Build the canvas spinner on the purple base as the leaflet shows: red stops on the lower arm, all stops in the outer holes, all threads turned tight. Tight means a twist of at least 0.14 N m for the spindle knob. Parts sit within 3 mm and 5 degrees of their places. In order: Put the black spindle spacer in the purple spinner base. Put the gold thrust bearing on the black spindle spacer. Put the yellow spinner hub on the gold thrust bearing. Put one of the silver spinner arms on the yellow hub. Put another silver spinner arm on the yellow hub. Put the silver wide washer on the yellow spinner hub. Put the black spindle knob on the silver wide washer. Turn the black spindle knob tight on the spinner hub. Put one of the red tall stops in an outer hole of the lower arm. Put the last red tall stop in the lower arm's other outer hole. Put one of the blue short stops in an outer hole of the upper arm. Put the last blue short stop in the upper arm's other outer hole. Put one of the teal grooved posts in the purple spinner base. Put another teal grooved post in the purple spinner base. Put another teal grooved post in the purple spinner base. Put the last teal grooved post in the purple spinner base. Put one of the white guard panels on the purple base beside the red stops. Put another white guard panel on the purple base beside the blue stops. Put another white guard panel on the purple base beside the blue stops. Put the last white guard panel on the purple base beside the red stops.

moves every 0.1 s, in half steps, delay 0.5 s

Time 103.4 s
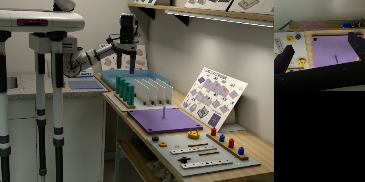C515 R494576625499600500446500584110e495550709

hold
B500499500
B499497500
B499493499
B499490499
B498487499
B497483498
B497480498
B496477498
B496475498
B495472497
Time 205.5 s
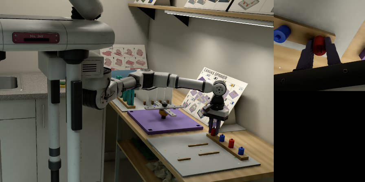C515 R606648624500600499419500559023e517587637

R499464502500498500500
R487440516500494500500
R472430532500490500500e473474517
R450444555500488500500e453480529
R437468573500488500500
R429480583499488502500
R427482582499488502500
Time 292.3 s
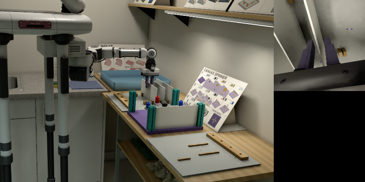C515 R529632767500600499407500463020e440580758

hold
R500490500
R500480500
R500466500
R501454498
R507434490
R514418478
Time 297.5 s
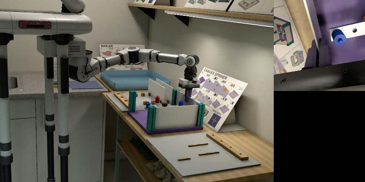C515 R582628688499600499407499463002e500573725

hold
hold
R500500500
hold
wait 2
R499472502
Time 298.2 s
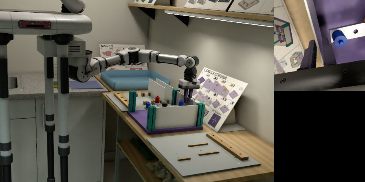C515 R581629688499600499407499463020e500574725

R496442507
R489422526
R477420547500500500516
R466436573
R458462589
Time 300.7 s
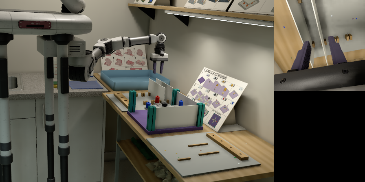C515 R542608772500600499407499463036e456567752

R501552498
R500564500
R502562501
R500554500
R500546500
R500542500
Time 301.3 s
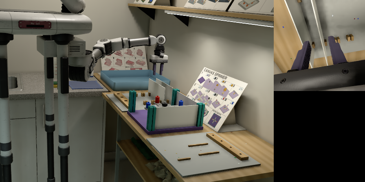C515 R542612772500600499407500463036e456568753

R500540500
R500528500
R500514500
hold
R500502500
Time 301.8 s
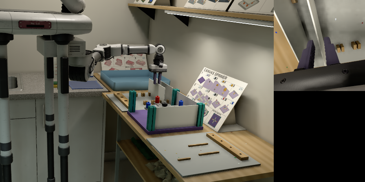C515 R542627772500600499407500463020e454575755

R500500500500500500480
hold
hold
hold
hold
hold
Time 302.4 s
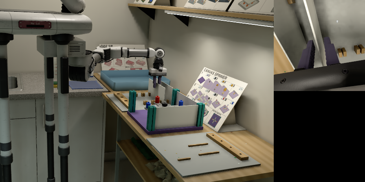C515 R542632772500600499407500463020e454578755

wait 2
R500490500
R500478500
R500466500
R501454498
R498434495
R496416486
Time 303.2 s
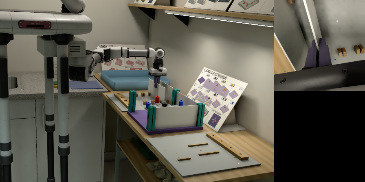C515 R542632772500600499407500463002e454578755

R492408469
R488414446502500501500
R483434425
R479454412
R477472402
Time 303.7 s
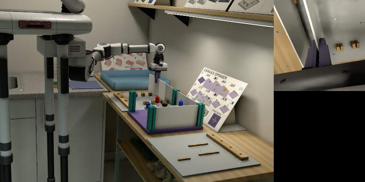C515 R542622771500600499407500463002e454573754

R475482397
R475488397
R475490397
R475490397499500502500
R476488395
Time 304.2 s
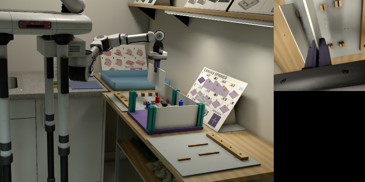C515 R538602756500600501407500463002e450562752

R476488395
R476488395500502500500
R475488397
R475488397500500500500e530484486
R476488395e546504490
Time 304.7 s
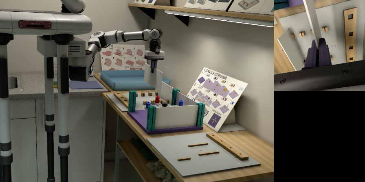C515 R531598728500600501407500463002e447557751

R477490397e553502485
R477490397499500502500e551488477
R475488397e563498475
R475488397500500500500e566496469
R480492406e563494466
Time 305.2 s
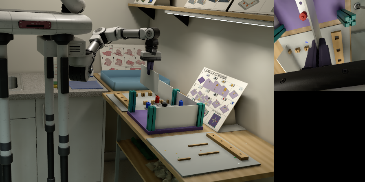C515 R525595700499600502407500464002e452551748

R485506433e555512477
R491518466e536524492
R497516489
hold
hold
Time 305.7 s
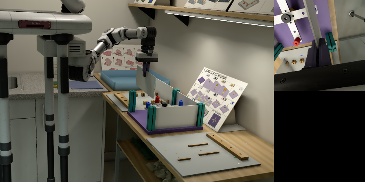C515 R519592672499600503407500463002e467550742

R501510498502500501500
R501520498
R500520500
R500516500
R501512498
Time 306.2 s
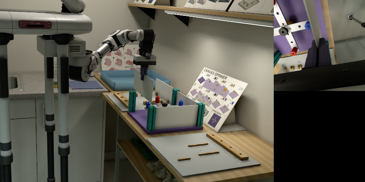C515 R516594662499600503407500463002e475552739

R502508496
R501508498497500501500
R500510500496500500500
R498518504496500498500
R497526505496500498500
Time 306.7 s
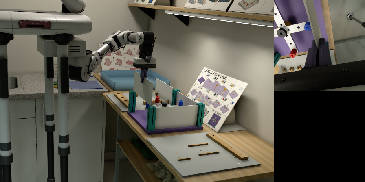C515 R516598662498600503407500463002e476554739

R498542504
R501558503
R502574501
R500582500
R498578499
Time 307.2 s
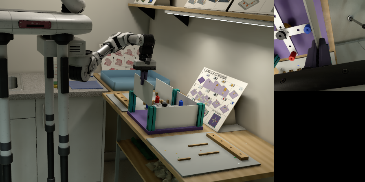C515 R517602662499600501407499463002e476556740

R500566500
R500546500
R500526500
R500510500
hold
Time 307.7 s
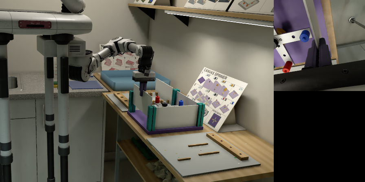C515 R517616663499600500407499463002e477563742

hold
R500502500500500500518
hold
hold
hold
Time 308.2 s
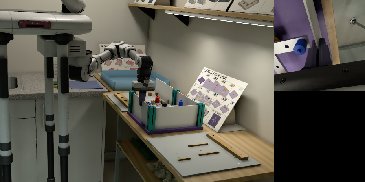C515 R517629663499600500407499463002e478568743

hold
hold
hold
hold
R500472500
R501442503
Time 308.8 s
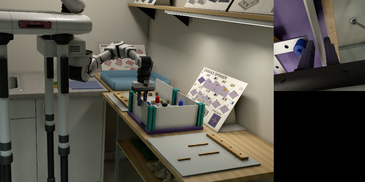C515 R517630663499600500407499463020e478568743

R503416511
R508406524500500500516
R516412547
R523430571
R529456590
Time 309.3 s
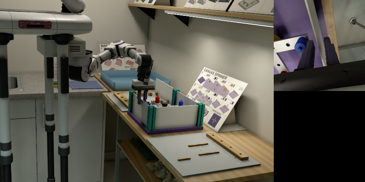C515 R517628663499600500407499463020e477567743

R534478599
R536494603
R535502605502500501500e459506517
R535504605e460492511
R535502605e470500509
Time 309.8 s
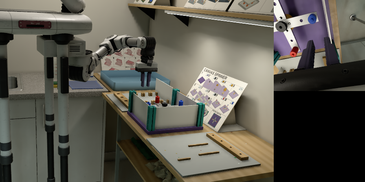C515 R521604675500600499407499464027e469560745

R536504603e479510509
R536504603
R533504604
R533504604
R536504603
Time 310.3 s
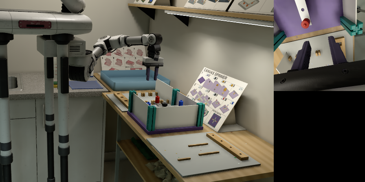C515 R530603703499600499407499464036e458563751

R537504601e508484493
R536504603e515478490
R536500603
R536502603
R536504603
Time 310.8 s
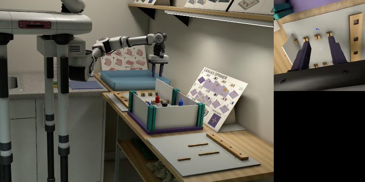C515 R539604731499600499407499464036e455566753

R537502601
R536504594
R526516566
R514526534
R508518511
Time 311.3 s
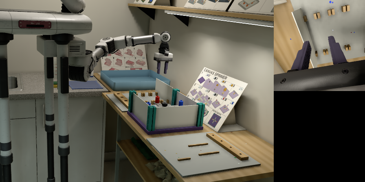C515 R548605759499600499407499464036e461565750

R504506502
hold
hold
R500526500500500500484
R500552500
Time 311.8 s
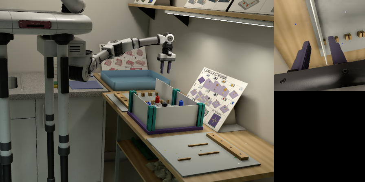C515 R554608777499600498407499464036e472568746

R499564502
R502560501499500497500
R500552500
R500546500
R500544500
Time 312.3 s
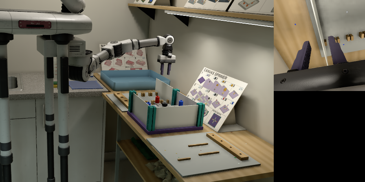C515 R555611777500600499407499464036e472569747

R500540500
R500528500
R501514498
R500504500
R500502500
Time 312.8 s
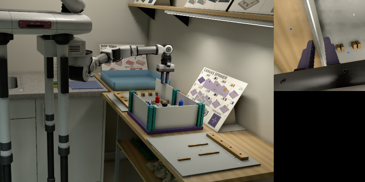C515 R555627777501600499407500463020e470577749

R500500500500500500480
hold
hold
hold
hold
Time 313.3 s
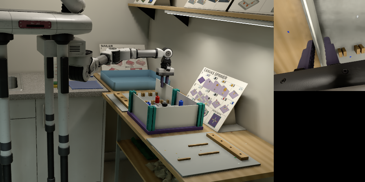C515 R555632777501600499407500463020e469580750

hold
hold
hold
R500490500
R500480500
R500466500
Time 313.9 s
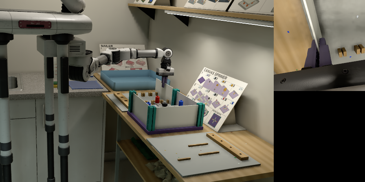C515 R555632777501600499407500463003e469580750

R500456500500496500500
R499442497500484500500
R499434493502472501500
R496434486502466501500
R494438481500464500500
R492446473499462502500
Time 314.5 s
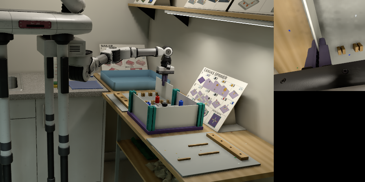C515 R555628777501600499407500463002e469578750

R490452468499462502500
R489458460500464500500
R487464452500464500500
R484470444499464502500
R483476439499464502500
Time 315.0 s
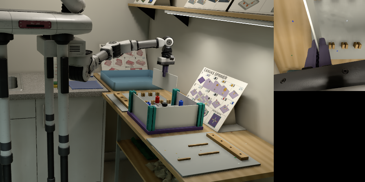C515 R554614775500600500417500445002e469569748

R482482432499464502500
R481484429500462500500
R480486426500462500500
R480486426499464502500
R480486426499464502500
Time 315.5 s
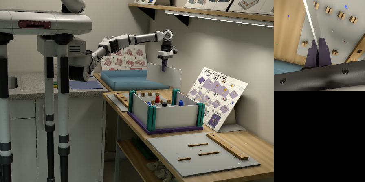C515 R551602764499600500441499419002e465562748

R480486426499464502500
R480486426499464502500
R480486426500462500500
R480486426500462500500e495482493
R480486426499464502500e505500498
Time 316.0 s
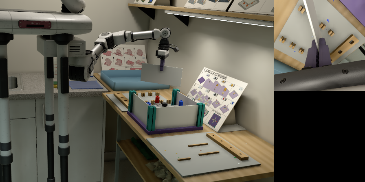C515 R546597745499600500472499404002e459557748

R482486427499464502500e506498497
R482490432500466500500e508500497
R487504452500472500500e510512503
R492518476499482502500e508518506
R497516492499490502500e504512505
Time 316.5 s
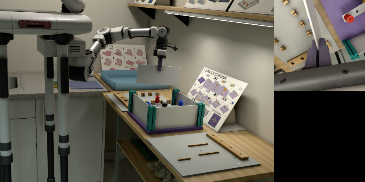C515 R540593723498600499509500400002e456550746

hold
R500500500
hold
R502502501
R502510501
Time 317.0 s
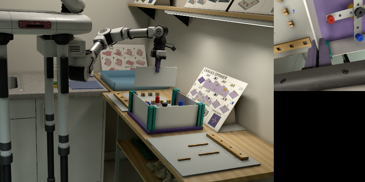C515 R536593709497600499535500406002e458552746

R503518499500502500500
R500520500
R500518500
R504512502
R504506502
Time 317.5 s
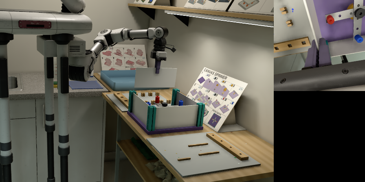C515 R536594708497600499537500407002e459553747

R502506501499500497500
R498512499500500496500
R496518498503500495500
R496526498502500496500
R498542499
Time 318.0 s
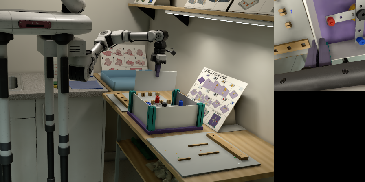C515 R537599708497600499536500407002e459555747

R498558499
R500574500
R500582500
R500578500
R500566500
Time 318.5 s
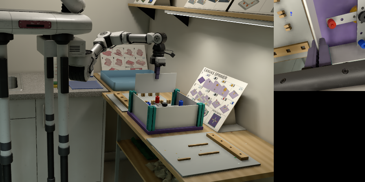C515 R537602708500600500536500407002e457556749

R498546499
R498528499
R500512500
hold
hold
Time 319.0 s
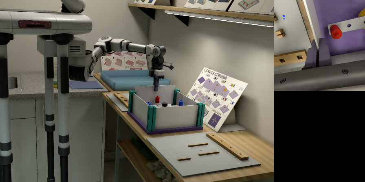C515 R536622708500600499537500407002e458565751

R500502500500500500518
hold
hold
hold
hold
hold
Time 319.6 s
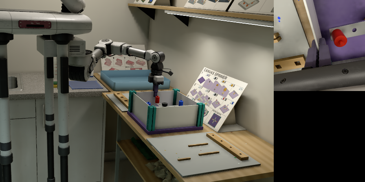C515 R536629708500600500537500407002e458568752

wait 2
R500480500
R500458500
R496436498
R490424497500500500540
R477424492
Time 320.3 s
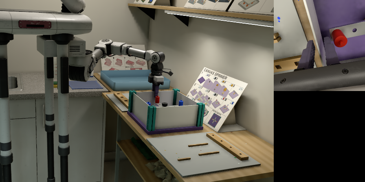C515 R536630708500600500537500407020e458568752

R464436488
R465454486
R475470491
R487486495
hold
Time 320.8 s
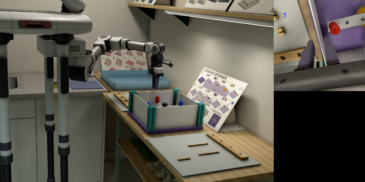C515 R535617708500600500537499407020e457562751

hold
hold
hold
hold
hold
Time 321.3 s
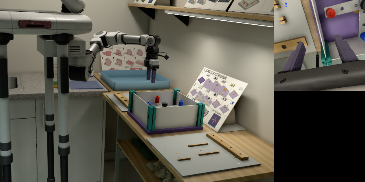C515 R528606705500600500536500407060e451556750

hold
hold
hold
hold
hold
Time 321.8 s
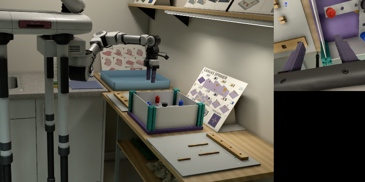C515 R528606705500600500536500407060e451556750

hold
hold
hold
hold
hold
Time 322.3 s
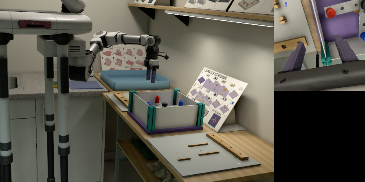C515 R528606705500600500536500407060e451556750

done
